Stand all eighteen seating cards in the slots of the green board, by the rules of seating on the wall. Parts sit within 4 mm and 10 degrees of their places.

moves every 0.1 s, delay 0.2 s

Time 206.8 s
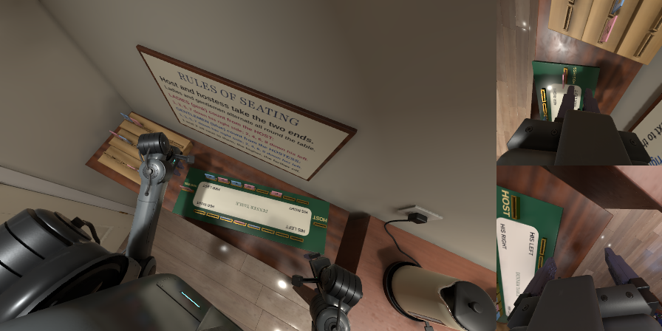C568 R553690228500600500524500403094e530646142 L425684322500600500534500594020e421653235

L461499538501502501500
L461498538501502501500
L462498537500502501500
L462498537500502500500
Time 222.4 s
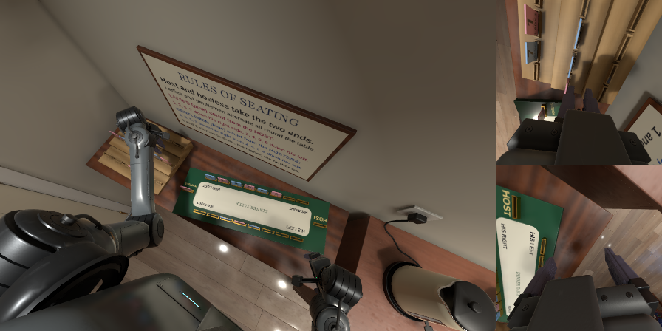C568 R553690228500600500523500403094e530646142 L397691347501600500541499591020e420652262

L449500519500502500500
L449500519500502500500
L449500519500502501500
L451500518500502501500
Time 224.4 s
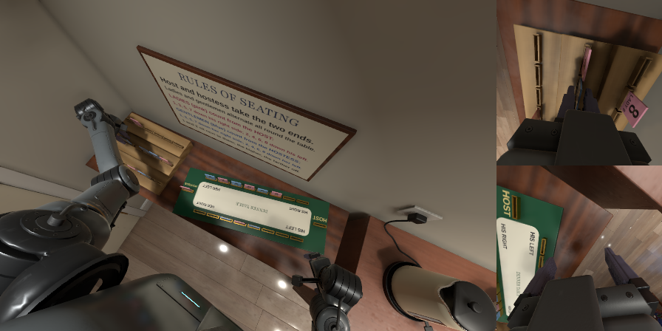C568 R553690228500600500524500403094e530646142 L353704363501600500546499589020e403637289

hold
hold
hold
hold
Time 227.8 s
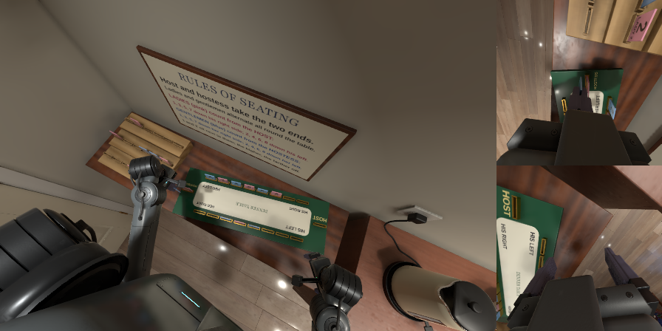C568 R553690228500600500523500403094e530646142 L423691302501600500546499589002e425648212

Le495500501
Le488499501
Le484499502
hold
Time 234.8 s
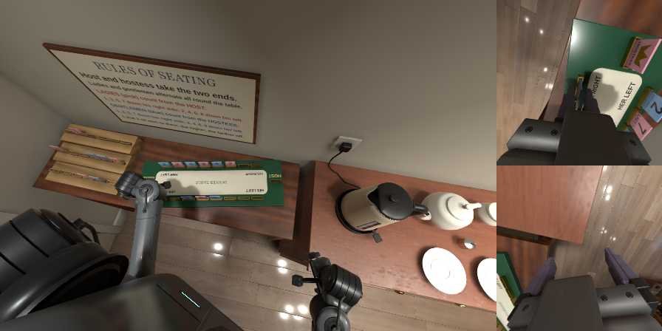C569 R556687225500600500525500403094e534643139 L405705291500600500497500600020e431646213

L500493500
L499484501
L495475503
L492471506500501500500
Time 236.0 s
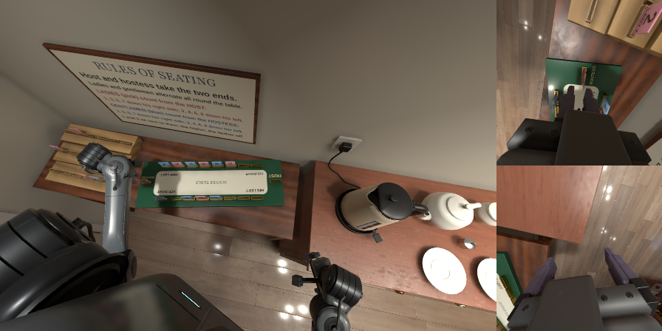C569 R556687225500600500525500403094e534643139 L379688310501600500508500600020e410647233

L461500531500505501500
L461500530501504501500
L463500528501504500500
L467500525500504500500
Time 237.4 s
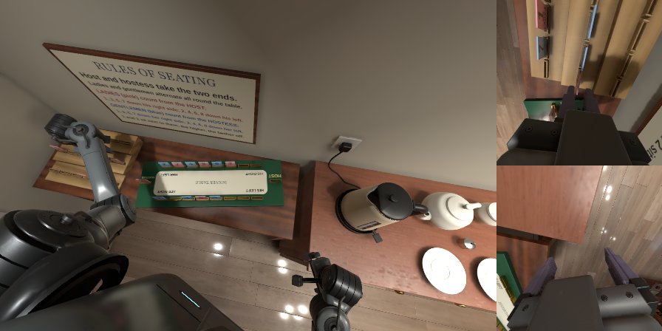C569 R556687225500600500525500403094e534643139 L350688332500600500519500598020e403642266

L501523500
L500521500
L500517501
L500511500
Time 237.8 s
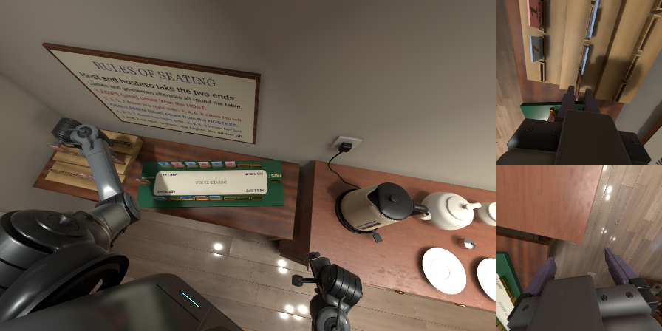C569 R556687225500600500525500403094e534643139 L350696332500600500520500598020e408642268

hold
L500501500
L500500500500500500480
L500500500
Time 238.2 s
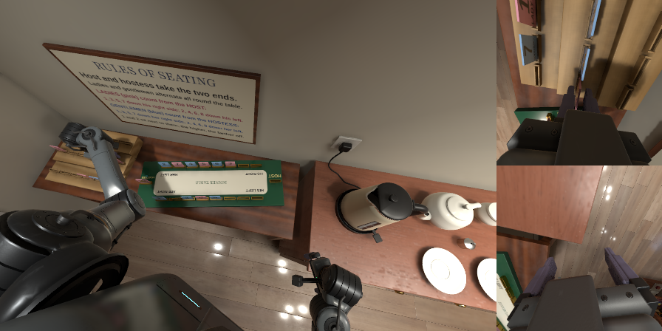C569 R556687225500600500525500403094e534643139 L350700332500600500520500598020e409642269

hold
hold
hold
hold
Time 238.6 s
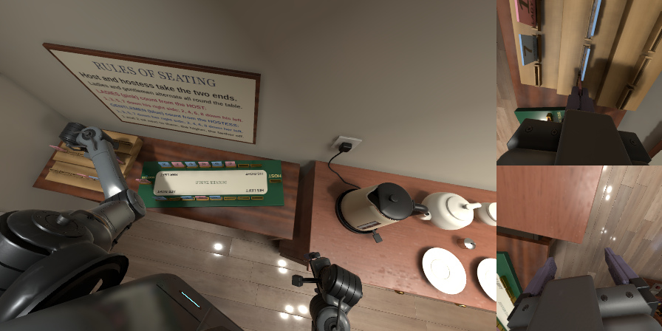C569 R556687225500600500525500403094e534643139 L350700332500600500520500598002e409642269

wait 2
L500491501
L502481500
L509473498
L520472495500499500500
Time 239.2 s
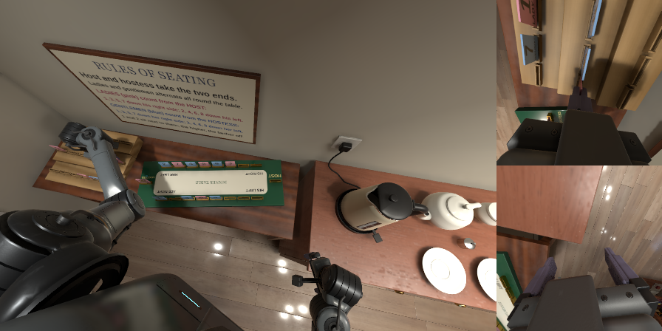C569 R556686225500600500525500403094e534643139 L350697332500600500520500598002e407642268

L536480490500498500500e494506472
L548489487500498499500
L553498486500498499500
L554503486499498499500
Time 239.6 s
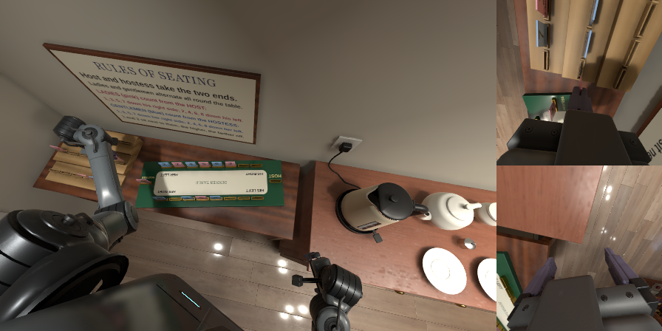C569 R556687225500600500525500403094e534643139 L361687329499600501518500598002e405645255

L554505486499497499500
L553505487
L553505487500498500500
L553505486500498500500
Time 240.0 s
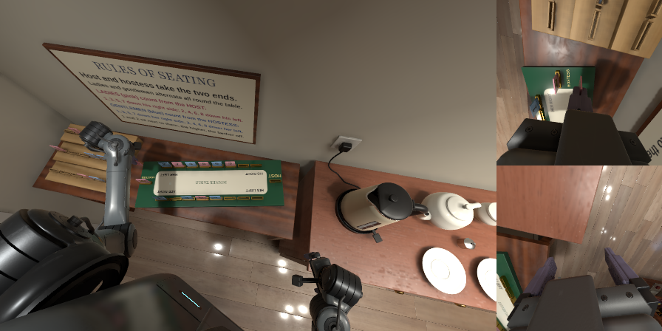C569 R556687225500600500525500403094e534643139 L385688324500600500515500599002e407647243

L553505486500498499500e498499484
L553505487500498499500
L552504487500498500500
L553505486500498500500
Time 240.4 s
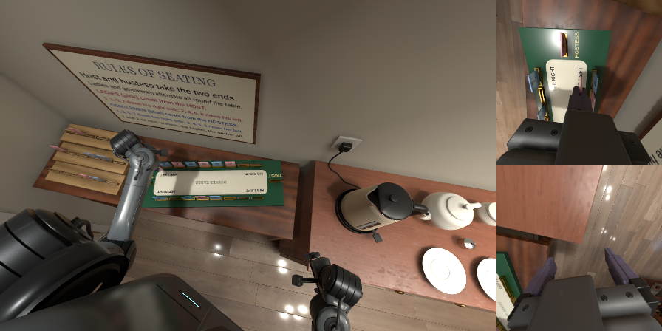C569 R556687225500600500525500403094e534643139 L409690318500600500512500599002e407646235

L553505487500498499500
L553504487500498499500
L552504487500498499500
L552504487500497499500
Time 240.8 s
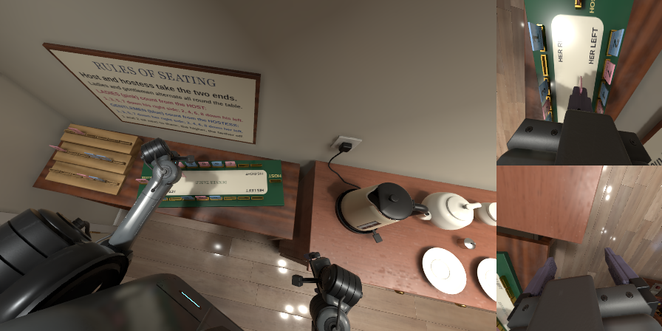C569 R556687225500600500525500403094e534643139 L432692312500600500509500600002e405646235

L553505487
L553505487500498500500
L553504487500498500500
L553504487500498499500
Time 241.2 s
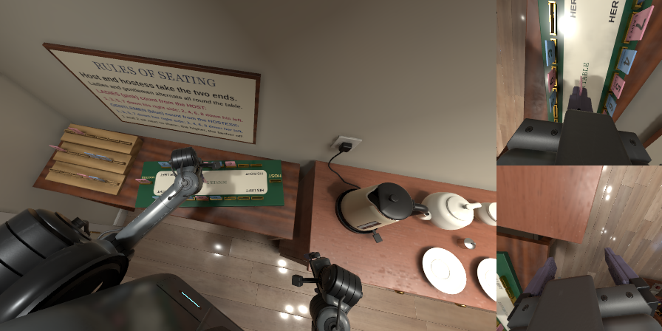C569 R556687225500600500525500403094e534643139 L456694306500600500505500600002e406646241

L553504488500498499500
L553504487500498499500
L553504487500498500500
L553504487500498500500
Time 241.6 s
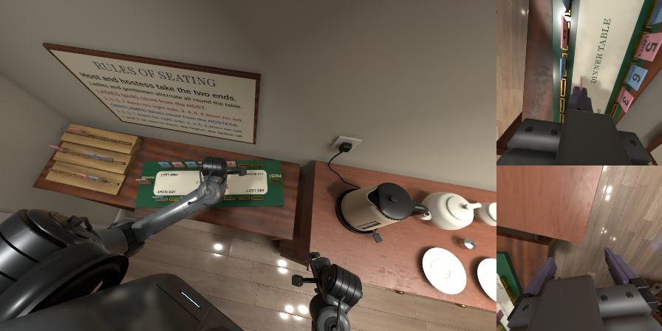C569 R556687225500600500525500403094e534643139 L479696301500600500502500600002e414648250

L550504488500498499500
L545504488500498499500
L534503491
L522501495500499500500
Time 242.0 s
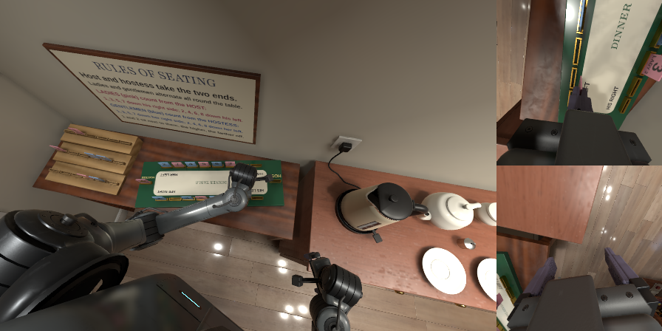C569 R556687225500600500525500403094e534643139 L501698296500600500499500600002e429649256

L510500498
hold
hold
hold
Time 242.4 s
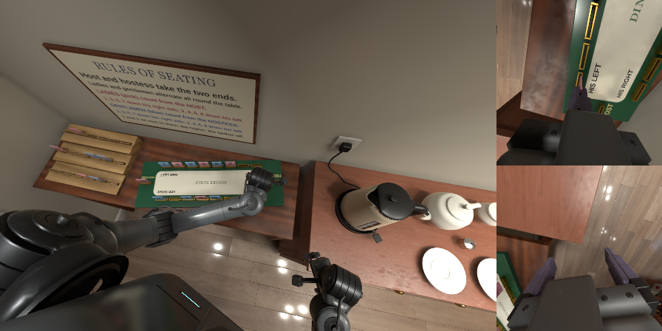C569 R556687225500600500525500403094e534643139 L510699294500600500498500600002e434649257

L500501500
L500503500
L499505499
L499505499
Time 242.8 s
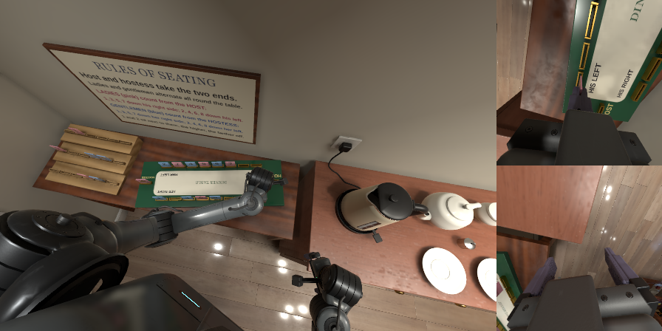C569 R556687225500600500525500403094e534643139 L510699294500600500498500600002e434649256

L500505500
L501505501
L501505500
L500505500
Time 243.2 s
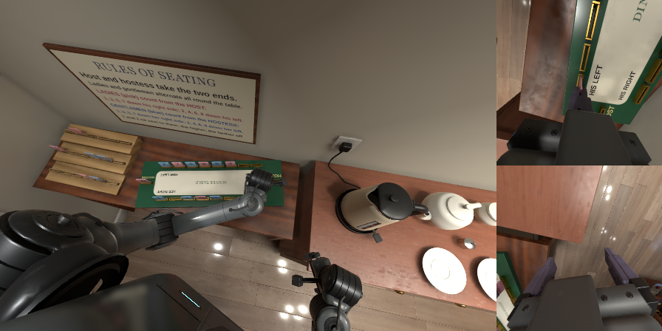C569 R556687225500600500525500403094e534643139 L510701294500600500498500600002e435650254

L499505500
L500505500
L500505500
L500504500
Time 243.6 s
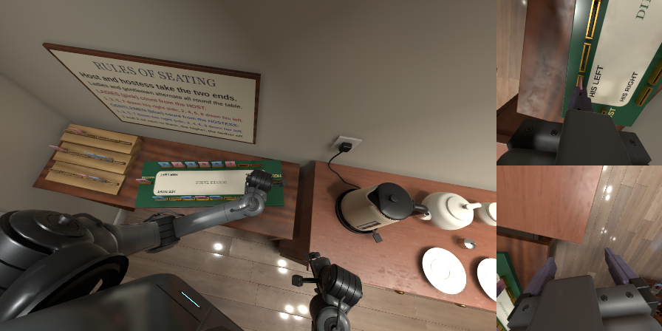C569 R556687225500600500525500403094e534643139 L510704294500600500498500600002e436650252

L500502500500500500518
hold
hold
hold
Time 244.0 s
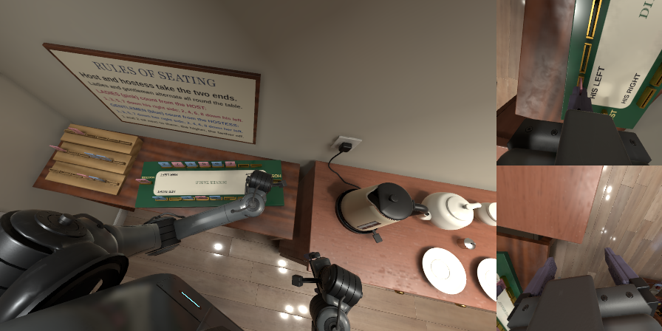C569 R556687225500600500525500403094e534643139 L510705293500600500498500600002e436650252

hold
hold
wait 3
Le498501494
hold
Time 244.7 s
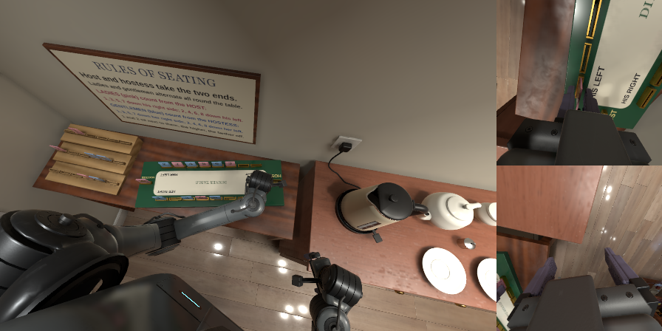C569 R556687225500600500525500403094e534643139 L510705293500600500498500600020e437650252

Le496501491
hold
Le496501490
hold
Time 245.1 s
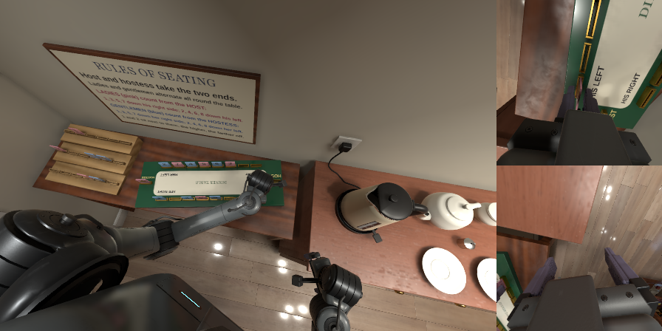C569 R556687225500600500525500403094e534643139 L510705293500600500498500600020e435650249

L499497500e498501493
L500488500500500499500
L498479500
L494471501
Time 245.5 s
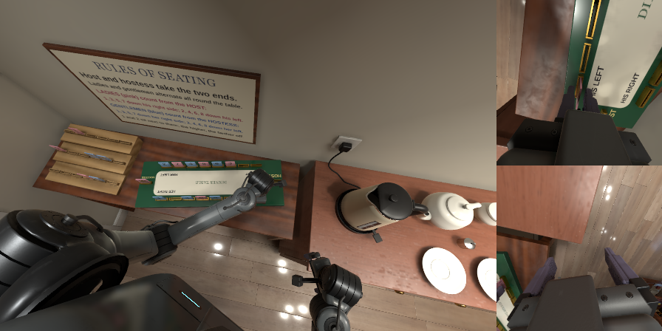C569 R556687225500600500525500403094e534643139 L510703294500600500497500600020e434651246

L484470502
L469479504500501500500
L456490505500502500500
L450497505500502501500
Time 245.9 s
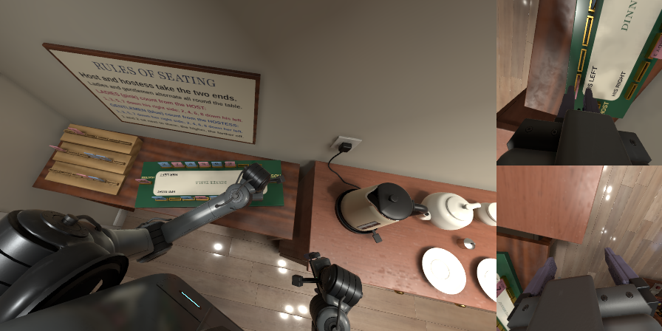C569 R556686225500600500525500403094e534643139 L502691294501600500498500600020e427650247

L448500506500502501500
L447501506500502500500
L447501506500502500500
L447501506500502501500
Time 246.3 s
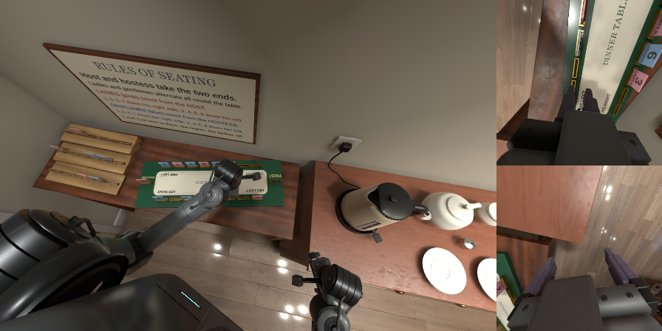C569 R556686225500600500525500403094e534643139 L480690297501600500501500600020e415649236

L448501506500502501500e496494467
L448502506500502500500e503494467
L448502506500502500500e508495472
L447501507
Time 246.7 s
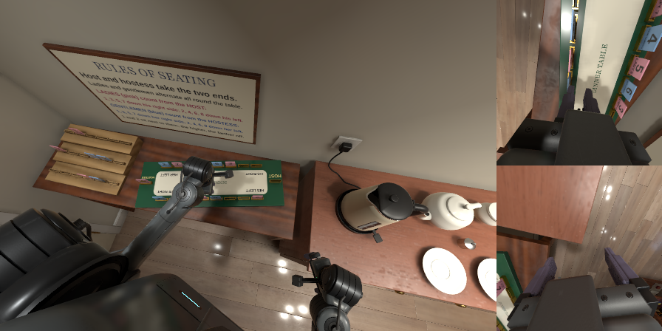C569 R556686225500600500525500403094e534643139 L456691299501600500504500600020e413646221

L447501507500502501500
L448501507
L448501507500502501500
L448501507
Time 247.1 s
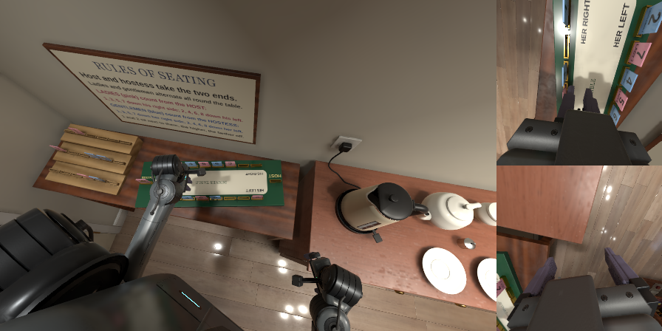C569 R556687225500600500525500403094e534643139 L432691301500600500507500600020e421645213

L448502506500502500500
L448502507500502500500
L449501507500502500500
L448501508
